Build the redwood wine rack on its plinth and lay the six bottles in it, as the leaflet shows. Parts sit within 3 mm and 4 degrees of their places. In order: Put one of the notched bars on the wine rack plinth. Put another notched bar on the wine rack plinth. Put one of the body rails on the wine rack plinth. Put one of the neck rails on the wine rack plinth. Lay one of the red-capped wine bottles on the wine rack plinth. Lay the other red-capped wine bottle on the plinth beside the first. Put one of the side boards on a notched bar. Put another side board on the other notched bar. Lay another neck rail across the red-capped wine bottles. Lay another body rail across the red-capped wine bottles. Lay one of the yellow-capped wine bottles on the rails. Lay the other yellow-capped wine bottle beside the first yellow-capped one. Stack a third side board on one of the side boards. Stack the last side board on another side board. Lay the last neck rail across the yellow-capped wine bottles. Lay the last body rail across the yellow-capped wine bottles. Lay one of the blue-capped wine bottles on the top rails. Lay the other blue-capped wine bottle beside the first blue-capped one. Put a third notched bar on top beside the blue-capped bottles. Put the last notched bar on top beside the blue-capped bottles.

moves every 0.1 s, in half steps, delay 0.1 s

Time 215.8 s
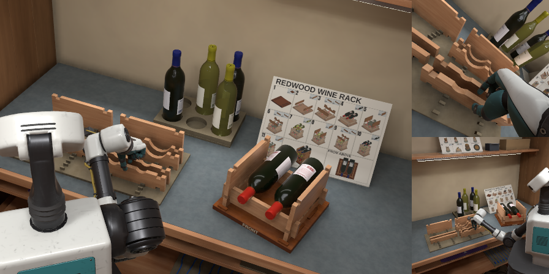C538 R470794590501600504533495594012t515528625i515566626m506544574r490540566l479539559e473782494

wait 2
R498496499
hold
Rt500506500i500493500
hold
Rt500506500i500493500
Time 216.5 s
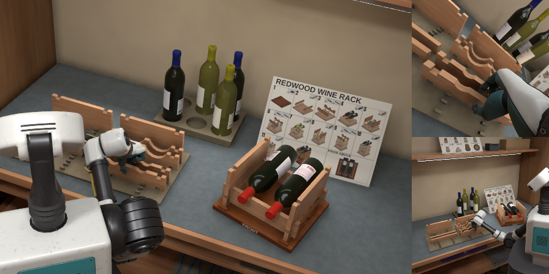C538 R470797590501600504533495594010t515529625i515565626m506544574r490540566l479539559e474783493

Rt501505500i501493500
Rt501502499i501496499
Rt501506498i501492497m500500499r500501499
Rt501511496i502489495m501500497r500500497l501500497
Rt501512496
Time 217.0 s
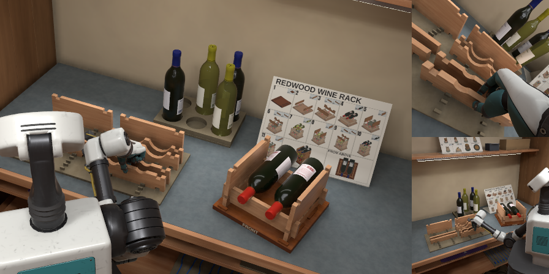C538 R470797590501600505533495594003t515533625i516558626m506544574r490540566l479539559e474783493

Rm500500497r500500497
Rm500500497r500500497l501500498
Ri501489497m500500497l500500498
Rm500500497r500500497l500500498
Rm500500497l500500498
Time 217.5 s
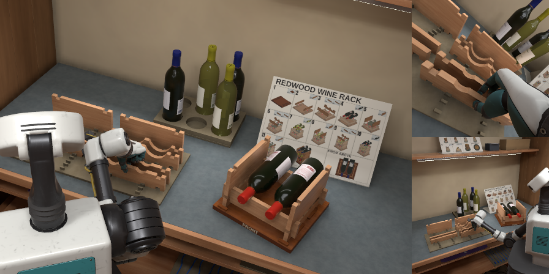C538 R470797590501600504533495594002t515534624i516558626m506544569r491540561l479539555e474783493

Rr499500498l501499501
Rl501500501
Rm500500499
Rl501500501
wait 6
R499478497
R499456497
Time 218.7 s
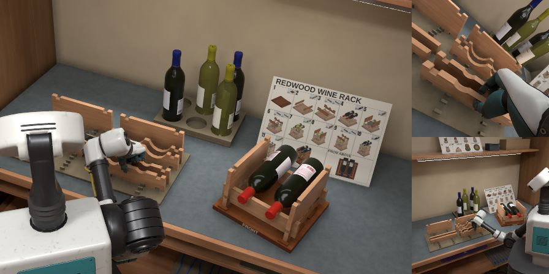C538 R470797590501600504533495594002t515534624i516558626m506544566r490540559l479539555e474783493

R498426499
R499408502500496500500
R497388508501492498500
R497380515500486500500
R495378525500478500500
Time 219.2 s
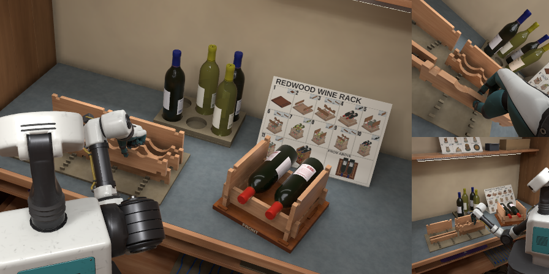C538 R470778591502600505530495595002t515534624i516558626m506544566r490540559l479539555e472778499

R494380534500470500500
R493386539500466500500
R492390540502464501500
R492404533502468501500
R493422524500474500500
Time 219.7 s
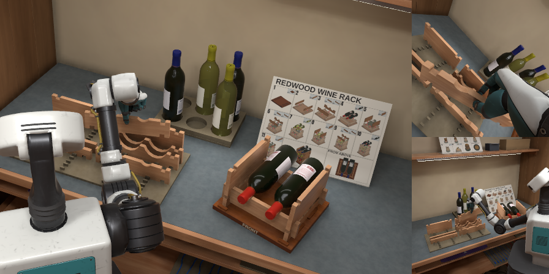C538 R468752600500600505505495600002t515534624i516558626m506544566r490540559l479539555e473761515

R494452513500486500500
hold
hold
hold
hold
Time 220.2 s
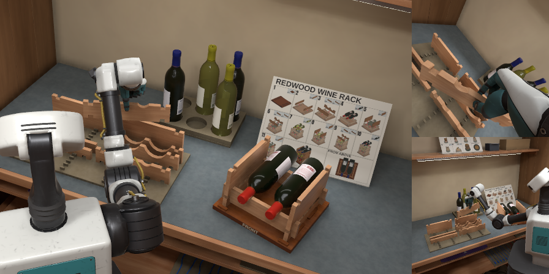C538 R467744603500600505496495600002t515534624i516558626m506544566r490540559l479539555e474753521

B500500494
B500500482
B500500469
B500500457
B500500446
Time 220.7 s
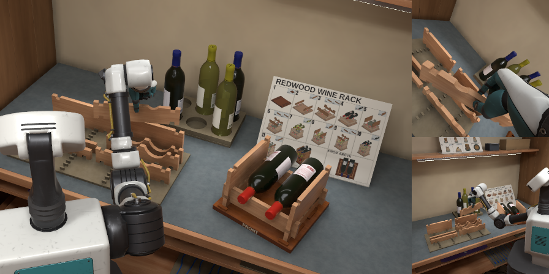C538 R478744601500600505502495600002t515534624i516558626m506544566r490540559l479539555e478753519

B499500437
B499500430
B500500425
B500500420
B500500419
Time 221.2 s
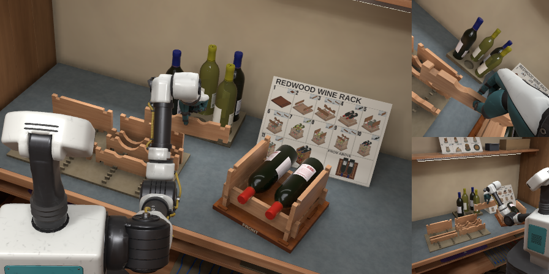C538 R520744589501600505527495596002t515534624i516558626m506544566r490540559l479539555e498753510

B499500421
B499500425
B499500430
B500500438
R496496499 B500500447
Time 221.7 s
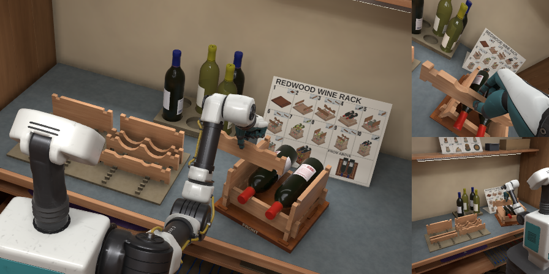C538 R561744563502600505552495585002t515534624i516558626m506544566r490540559l479539555e519753493

B500500458
B500500470
B500500484
hold
hold
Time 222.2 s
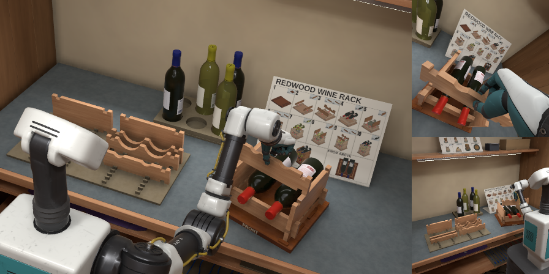C538 R576744550503600505561495579002t515534624i516558626m506544566r490540559l479539555e527753483

hold
hold
hold
R498506499
R501518503501498498500
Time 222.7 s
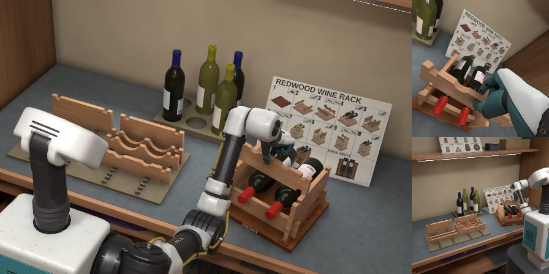C538 R575744550503600504561495579002t515534624i516558626m506544566r490540559l479539555e527753483

R501530506502496497500
R503532507504494498500
R499522504
hold
hold
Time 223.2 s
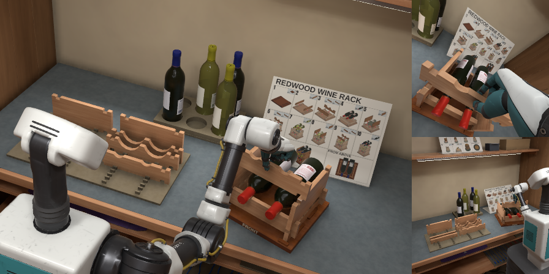C538 R576751551504600506559493581002t515534624i516558626m506544566r490540559l479539555e527757480

hold
hold
R498508499
R498520499
R497526498
R497522498
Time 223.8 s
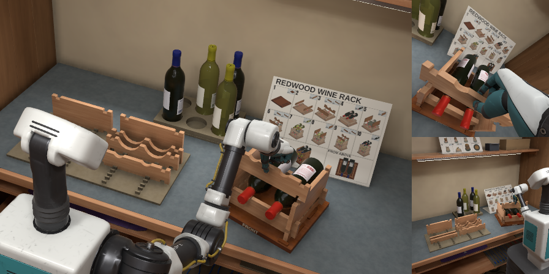C538 R576754551504600506559493581002t515534624i516558626m506544566r490540559l479539555e527759479

R497518498
R497516498
R498514499
R497516501
R498520499
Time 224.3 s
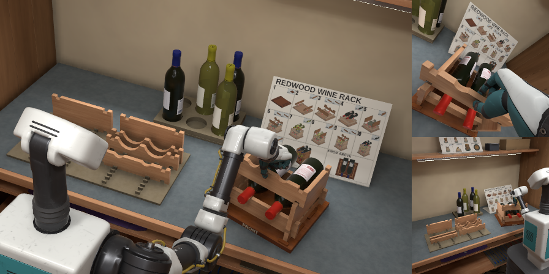C538 R576759551504600506559493581002t515534624i516558626m506544566r490540559l479539555e526762477

R497518498
R497512498
hold
hold
hold
Rt501508498i502492498l500499501
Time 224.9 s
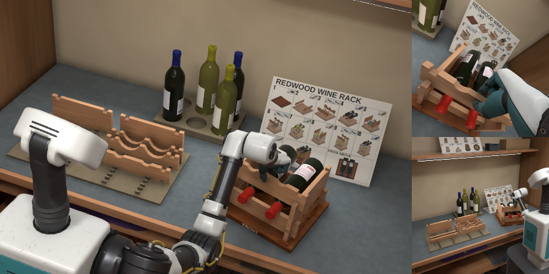C538 R576762551504600506559493581002t515534624i516558626m506544566r490540559l479538555e526764476

Rt500503499i500497499l500500501
Rt500499500i500501500l500501500
Rt500497500i499503500l500501500
Rt500495500i499505500
Rt500493500i499508499m500500502r500500503l500500502
Rt500497500i499505499m500501504r500500504
Rm500499507l501499502
Rl501500502
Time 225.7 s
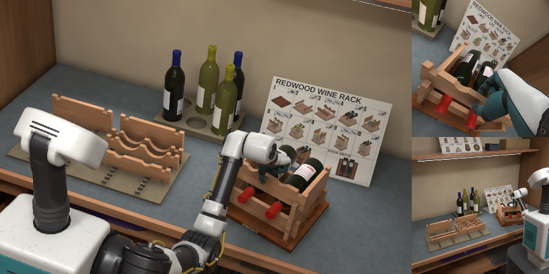C538 R576763551504600506559493581013t515527624i515566625m507544568r490540561l478539557e526764476

Ri500499500r500500502
Rm500500502r500500502
Rr500500502l500500501
Rr500500502l500500501
hold
R497488501
R497474501
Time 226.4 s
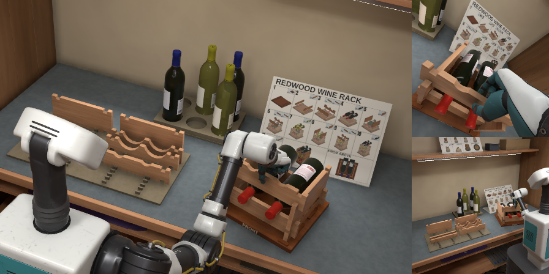C538 R576763551504600506559493581011t515528624i515565625m507543574r490540566l478539559e526764476

R496456499
R494438498
R489428498498504499500
R484430499494508501500
R483448500494508501500
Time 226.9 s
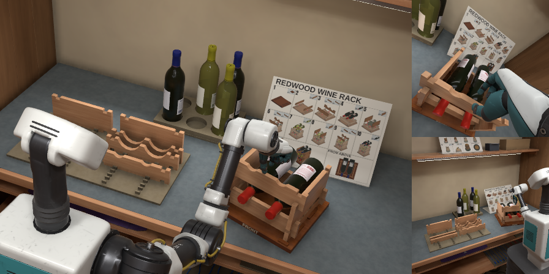C538 R575751551504600506560493580011t515528624i515565625m507543574r490540566l478539559e526759480

R487470501
hold
hold
hold
hold
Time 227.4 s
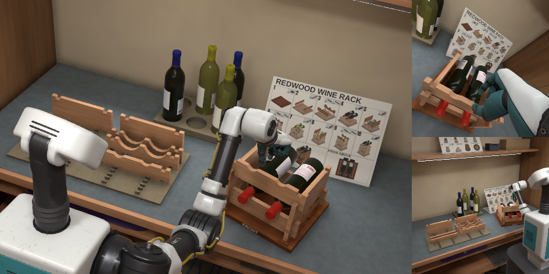C538 R574747552504600503562495578011t515528624i515565625m507543574r490540566l478539559e525754484

B500500501
B504504508
B510510523
B516518540
B521525554
B526530564
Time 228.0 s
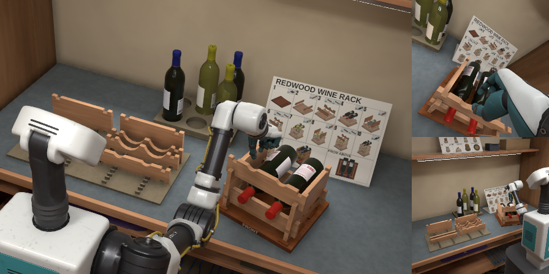C538 R564746562503600504557495582011t515528624i515565625m507543574r490540566l478539559e519754493

B528532570
B528533573
B527532570
B524527561
B520522549
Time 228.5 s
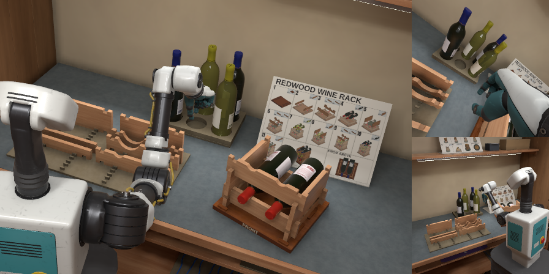C538 R515747606502600504535495593011t515528624i515565625m507543574r490540566l478539559e489754526

B514515535
B507508517
hold
hold
hold
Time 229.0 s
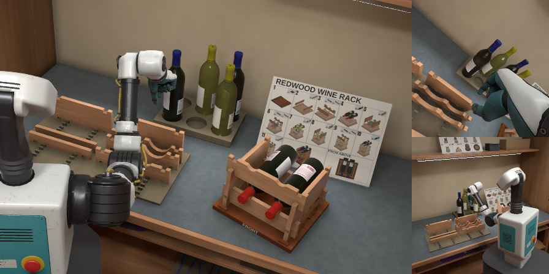C538 R491747620502600505525495597011t515528624i515565625m507543574r490540566l478539559e474754537

hold
hold
hold
hold
hold
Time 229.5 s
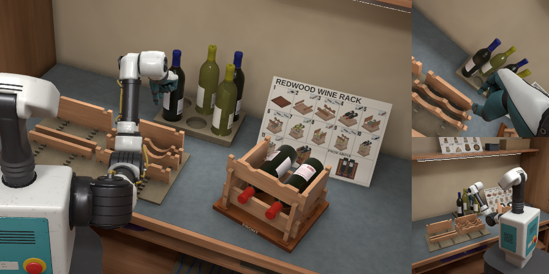C538 R491747620502600505525495597011t515528624i515565625m507543574r490540566l478539559e474754537

hold
hold
hold
R492512497
R488532497500502500500
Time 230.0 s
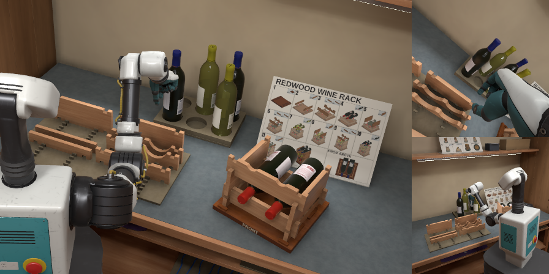C538 R491747619502600505525495597011t515528624i515565625m507543574r490540566l478539559e474754537

R480560494500504500500
R475578495500506500500
R467596495502506501500
R466608494
R464612493502506501500
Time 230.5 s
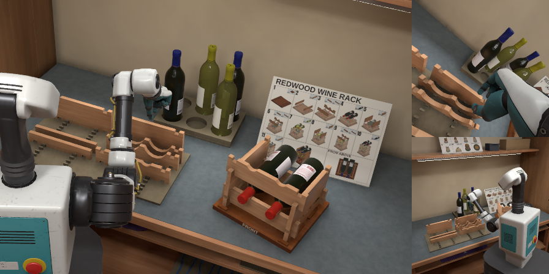C538 R486764619502600505529495596011t515528624i515565625m507543574r490540566l478539559e470763532

R467606492500506500500
R470590494500506500500
R477570494
R485540497
hold
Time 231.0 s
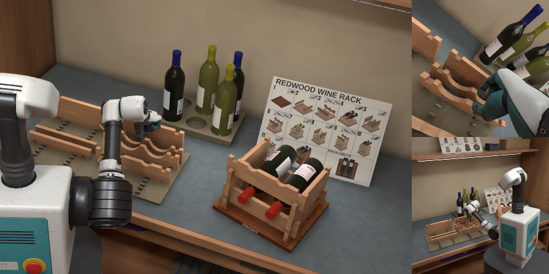C538 R480786618501600505532495595011t515528624i515565625m507543574r490540566l478539559e465774522

hold
hold
R499506497500502500500
R499518497
R499530497
R499532497
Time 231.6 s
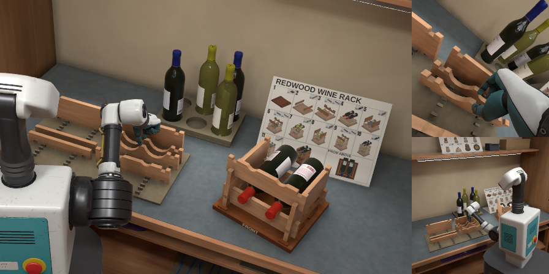C538 R480789618501600505533495594011t515528624i515565625m507543574r490540566l478539559e464775520

R498532496
R498528496
R497516498
hold
hold
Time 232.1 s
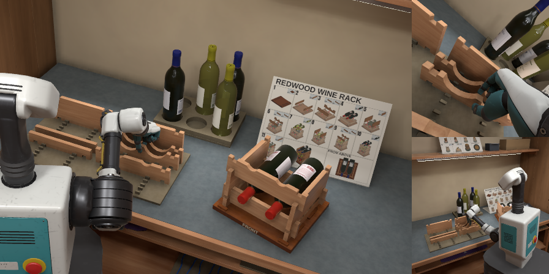C538 R480797617501600505533495594011t515528624i515565625m507543574r490540566l478539559e464778518

hold
hold
Rt500505500i500495500
hold
hold
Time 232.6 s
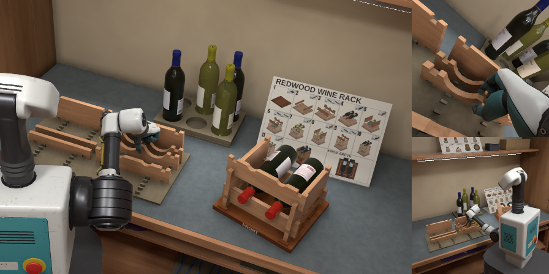C538 R480797617501600505533495594010t515529624i515565625m507543574r490540566l478539559e464778518

Rt500504500i501495500
Rt500504500i501495500
Rt500502500i500499500
Rt500503499i500496499
Rt501508497i501492497m500500497r500501498l501501498
Rt501509497i502490496r500500497
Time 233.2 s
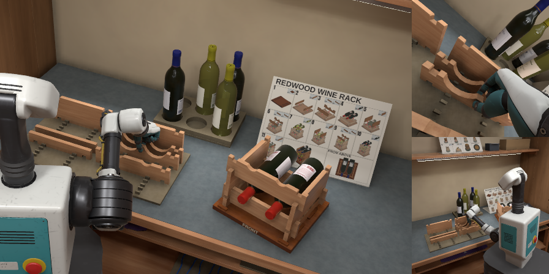C538 R480797617501600505533495594002t515534624i516559626m507544573r490540565l479539559e464778518

Rt501511497i502489496m500500497l501500497
Rm500500497r500500497l501500497
Ri501490497m500500497r500500497
Rm500500497r500500497l500500498
Rm500500497r500500497l500500498
hold
Rm500500497r500501498l501499501
